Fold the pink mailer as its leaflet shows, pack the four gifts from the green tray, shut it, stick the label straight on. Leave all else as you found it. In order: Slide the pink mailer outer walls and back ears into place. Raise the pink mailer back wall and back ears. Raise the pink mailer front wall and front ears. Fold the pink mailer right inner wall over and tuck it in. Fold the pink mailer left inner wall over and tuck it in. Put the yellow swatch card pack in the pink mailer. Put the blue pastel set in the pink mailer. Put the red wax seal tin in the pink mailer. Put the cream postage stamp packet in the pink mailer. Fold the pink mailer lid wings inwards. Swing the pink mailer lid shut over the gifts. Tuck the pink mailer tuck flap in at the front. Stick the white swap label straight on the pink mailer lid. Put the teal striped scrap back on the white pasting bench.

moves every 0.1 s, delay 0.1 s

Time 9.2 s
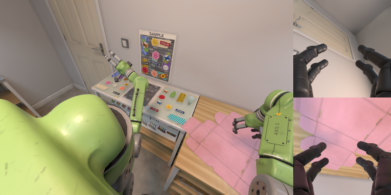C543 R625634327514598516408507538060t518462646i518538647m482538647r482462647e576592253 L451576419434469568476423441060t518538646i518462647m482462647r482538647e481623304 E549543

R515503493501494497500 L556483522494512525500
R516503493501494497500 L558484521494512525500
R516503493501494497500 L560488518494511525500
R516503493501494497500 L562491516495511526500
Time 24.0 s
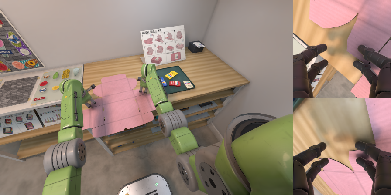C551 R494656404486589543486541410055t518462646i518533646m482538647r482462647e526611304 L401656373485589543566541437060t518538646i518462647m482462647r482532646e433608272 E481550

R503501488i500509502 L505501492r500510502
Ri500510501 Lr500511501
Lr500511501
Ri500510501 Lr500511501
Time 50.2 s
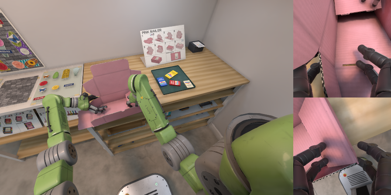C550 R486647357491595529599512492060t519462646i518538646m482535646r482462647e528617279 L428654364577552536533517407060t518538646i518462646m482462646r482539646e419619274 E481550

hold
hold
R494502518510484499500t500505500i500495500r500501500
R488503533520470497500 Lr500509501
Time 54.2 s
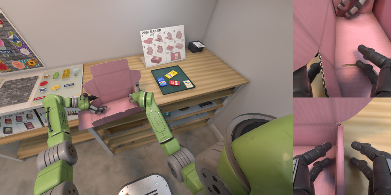C550 R482654382471565570592500538038t519473646i518527647m482525645r482467646e534633272 L428654364577552537533517407061t518538646i518462647m482462646r482538646e419619275 E481550

Rm500502501r500504500
R499506500t500503500i500496499m500498500r500502500
R494501498t500504500i500495500m500495500r500504500 Li500507499
R490496496t500504500i500495500r500504500
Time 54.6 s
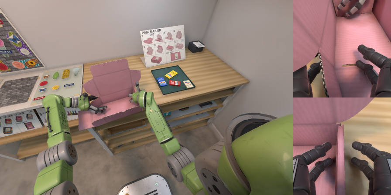C550 R482654381471566569592500539038t519473646i518527647m482527646r482471646e534633272 L428654364577552536533517407061t518538646i518462647m482462646r482538646e419619275 E481550

R493495497t500504500i500496500m500495500r500504500
R500496500t500504500i500495500m500495500r500500501 Li500506499r500506502
R503497501t500504500i500495500m500495500
R503498501t500504500i500495500m500501500
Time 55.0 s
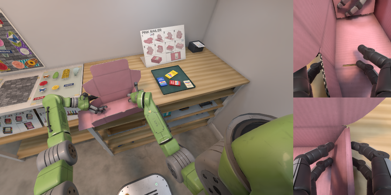C550 R479652380471565570592500538027t519478646i518522647m482521647r482472647e534633271 L429654363577552536533516407060t518538646i518463646m482462646r482539646e419619274 E481550

R503499502t500504500i500495500m500502500r500501499
R503499502t500504500i500499500
R504499502t500504500i500501500 Lr500506501
R504499501t500504499i500493498m500493498r500508498
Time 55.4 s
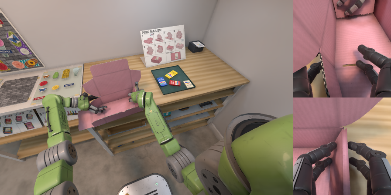C550 R481652381471564571592500538018t519483647i518518647m482521647r482470647e534633271 L429654363577552536533516407060t518538646i518462646m482462646r482538647e419619274 E481550

R503499501t500513494i500479491m500479492r500522493 Li500505499
R502499501t500523488i500467482m500467484r500534486 Lr500505501
Rt500525486i500469481m500470483r500531486
Rt500517492i500480490m500485493r500513496
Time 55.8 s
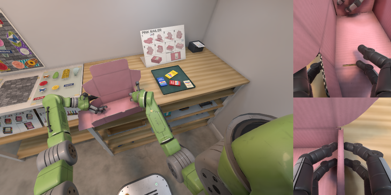C550 R482651381471564571592500538004t519487645i518508643m482508642r482486643e534633271 L429654363577552536533516407060t518538646i518462646m482462646r482539646e419619274 E481550

Rt500517491i500481490m500485492 Li500505500
Rt500520489i500477487m500481490r500513495
Rt500522488i500474485m500478488r500517493
Rm500478487 Li500505500r500505502
Rr500516493
hold
Rt500519490i500477487m500480489r500513495
R499500499t500516492i500481490m500485492r500508497
R499501498t500514494i500484492m500488494r500504499
R499503498t500512494i500486493m500490495r500502500 Lr500505501
R499505498t500511495i500487494m500491496r500500501
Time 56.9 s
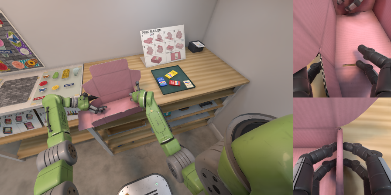C550 R482651381471564571592499538004t519488645i518507643m482507642r482487643e534633271 L428654363577552536532516407060t518538646i518462647m482462646r482538647e419619274 E481550

R499507499i500489495m500492497r500499501 Li500505500
R499509499499500501500t500510496i500490496m500494497r500498501
R499511498t500509496i500491496
R499513499i500492497m500496498r500506497
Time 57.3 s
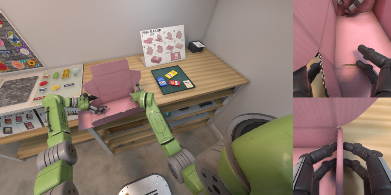C550 R482652381471564572592499538004t519488645i518508643m482507642r482485644e534633271 L428654363577553536532516407061t518538646i518462647m482462646r482538646e419619275 E481550

Ri500493497r500506497
hold
Ri500491496m500494498 Li500506499
Rt499509496i500489496m500493498
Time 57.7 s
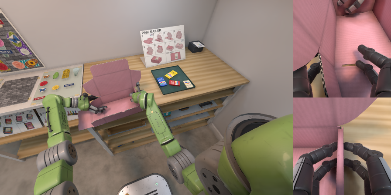C550 R482653382470563572592500539004t519488644i518509644m482509642r482487643e534633271 L428654364577552536533517407061t518538646i518461647m482462646r482538646e419619275 E481550

Rt499510496m500492497r500506498
R500501501500500500500
hold
Ri500488495r500506497 Li500506499
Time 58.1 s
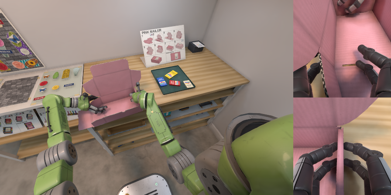C550 R482652381470563572592500539004t519488645i518509644m482508642r482487643e534633271 L428654364577552536533517407060t518538646i518462647m482462646r482538646e419619275 E481550

hold
R500500500500500500500
hold
hold
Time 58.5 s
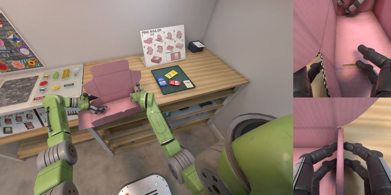C550 R482652381470563572592500539004t519488645i518509644m482508642r482487643e534633270 L428654363577552536532516407060t518538646i518463646m482462646r482538646e419619275 E481550

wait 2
Rt500505498i500494498m500496499r500503499 Li500504500
Rt500501500i500499500m500499500r500501500
Rt500499500i500501500m500501500r500499500
Rt500499500i500502500m500502500r500498500
hold
Lr500505502
R500504500
R500510499498501499500m500499500r500501500
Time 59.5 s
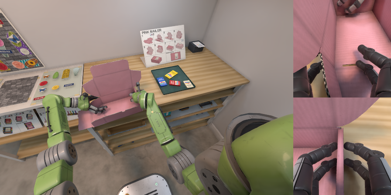C550 R482652381470563572592500539009t519486645i518511644m482511643r482484644e534633270 L429654363577552536532516407060t518538646i518463647m482462646r482538646e419619275 E481550

R499511498r500502500
R499510498t500500499r500503500 Li500503499
R500510499
Rr500502499 Lr500506501
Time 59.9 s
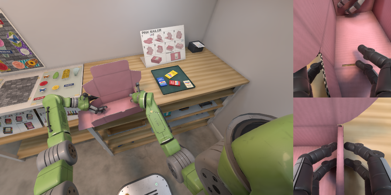C550 R481654381471565570592500538009t519486645i518511644m482511643r482486644e534633272 L428654364577553536532517407060t518538646i518462647m482462646r482537647e419619275 E481550

Rm500499499r500502499
Rr500503499 Li500503500r500507501
R500508500
R500505500t500498500i500501500m500501499r500501499
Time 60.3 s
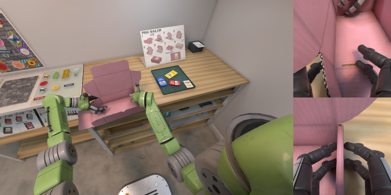C550 R482654381471566569592500539009t519486644i518511644m482511642r482486644e534633272 L428654364577553536532517407060t518538646i518462646m482462646r482538647e419619275 E481550

R500501500
R500495499i500501500m500501500r500500499
R500489498
R501479497498500499500
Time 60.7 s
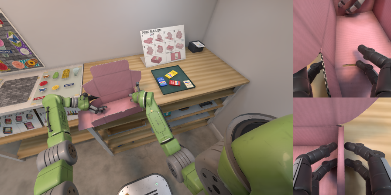C550 R482652380471565570592500538012t519484644i518512644m482512642r482486643e534633271 L428654363577552536532516407059t518538646i518463646m482462646r482538646e419619274 E481550

R502469496490500496500 Li500502500
R501464495486505497500
R497466494486514500500
R492472493484524503500t500499501i500501500r500499501 Li500502500
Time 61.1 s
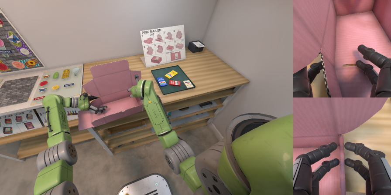C550 R482640378476575562594503533012t519484644i518512644m482513643r482486643e531627277 L428654363577552536532517407059t518538646i518463647m482462646r482538646e419619275 E481550

R487479492481532506500i500502500m500500501
R483488492479538507500t500498501i500506501m500504502r500496502
R480497493477541507500t500497501i500506502m500506503r500495502
R480507493477540507500t500497501i500505502m500506503r500495502 Li500501500
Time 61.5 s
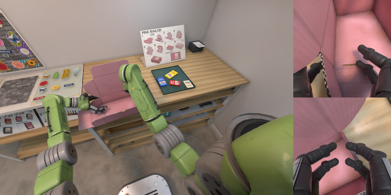C550 R478634375493587548599513490016t519483645i518515645m482514643r482485644e520615288 L429654363577552536532517407060t518538646i518463647m482462646r482538646e419619274 E481550

R481516494478539507500i500504501m500505502
R484524495480536506500r500498501
R487530496482531506500t500499500
R491535498486525505500
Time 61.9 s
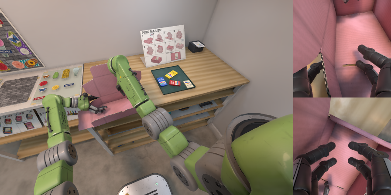C550 R470640371504598518574509434024t519480646i518520646m482520646r482480646e510604301 L429654363577552536532517407060t518538646i518463647m482462646r482538646e419619274 E481550

R495536499490518504500
R498532499494511503500
R500523500497505502500
R500517501
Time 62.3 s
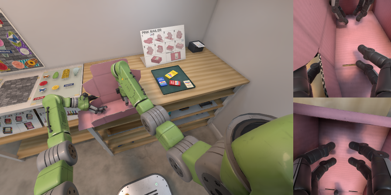C550 R467655370501600501552500414025t519480646i518521646m482520646r482480646e508608307 L429654363577552536533516407061t518538646i518461647m482462646r482538646e419619274 E481550

R500515501t499499501
R500512501
Rt500498501 Li500504499
R501511500i500499501m500500501r500499501 Li500505499
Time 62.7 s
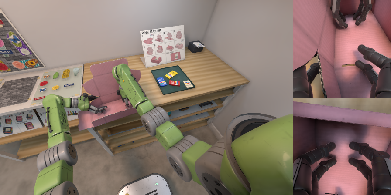C550 R467659371500600501550501414025t518480646i518522646m482521646r482480646e508610308 L428654364577552536533517407063t518538646i518459647m482462646r482537647e419619275 E481550

Rt500497501r500498501 Li500506499r500508501
Li500506500
L501510499t500502500i500505500m500498500r500511501
Rt500496501 L500503502504498502500t500508500i500498500m500493500r500518500
Ri500499502 L497494506508495504500t500513500i500491500m500488500r500526499
Rm500500502r500497501 L483491501506494509500t500511500i500488500m500489500r500527498
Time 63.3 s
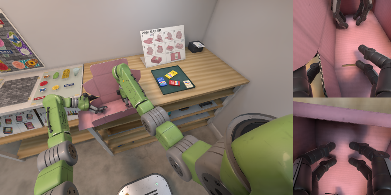C550 R467659371500600501550501414025t518480646i518521646m482521646r482480646e508610308 L428653364576552538533518408065t518541646i518460647m482459647r482539647e419620274 E481550

L465493492501494514500i500488500r500522497
R501512500t500496501 L461496484495493521500r500505499
Rt500496501r500497501 L467498479490492526500i500498500r500491501
L486500470490494527500i500501500m500499500r500487502
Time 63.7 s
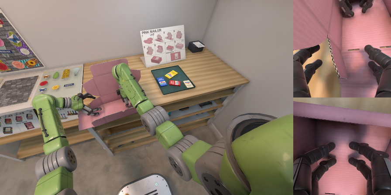C550 R467658371500600500550500414026t518480647i518522647m482521647r482479646e508609308 L417651361561565545537528411089t518551646i518447647m482449647r482565645e420621269 E481550

Rt500496501 L507502462493499526500
Ri500498501m500500501 L523502467495502523500
Rr500497501 L531500479497503519500r500498500
Rt500496501 L533500493499503514500
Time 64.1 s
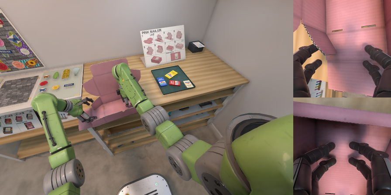C550 R467658371500600500550500414026t518479647i518521647m482521647r482479647e508609308 L416651347529587540529532410090t518552646i518446647m482448647r482553647e431626259 E481550

L529500504499502508500t500502500i500502500
Rt500496500 L505500500499497504500t500497500i500508500m500506500r500494500
L476498489499491501500t500492500i500513500m500512500r500488500e496502494
L458495480497486499500t500494500i500510500m500509500r500491500e490499494
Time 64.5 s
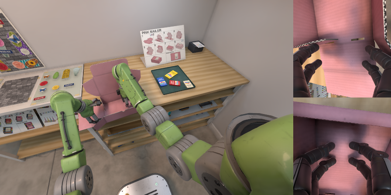C550 R467658371500600500550500414026t518479647i518521647m482521647r482479647e508609308 L424651345516591539524535409088t518552647i518448646m482449647r482551647e437628255 E481550

L454493476494482498500t500498500i500503500m500502500r500497500e489495496
L471494468492481497500t500503500i500495500m500494500r500505500
L493496461492482496500t500506500i500491500m500490500r500509500
Rm500501500 L515498474493487496500
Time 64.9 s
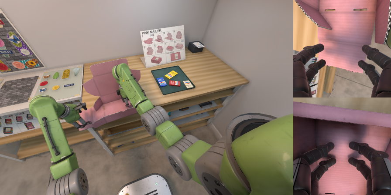C550 R467659371500600500550500414027t518478647i518521647m482521647r482479647e509610308 L408649333510593536546528416076t518547647i518455647m482456647r482544647e434627251 E481550

Rt500498500i500498500 L528499495494491496500
Rt500499500 L522501520495495495500
Rr500498501 L506503539495499496500
Rt500501500i500496500m500498500r500502500 L499503543496504497500
